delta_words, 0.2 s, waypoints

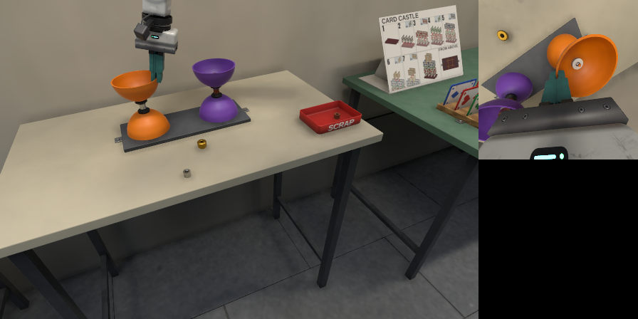R -232 287 747, -22 98 -1, -98 -22 -3, 4. Base. Camera 461, -3 61 79, 100 5 0

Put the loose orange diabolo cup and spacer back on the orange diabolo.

R down 4 near 1 open 16 B500500500
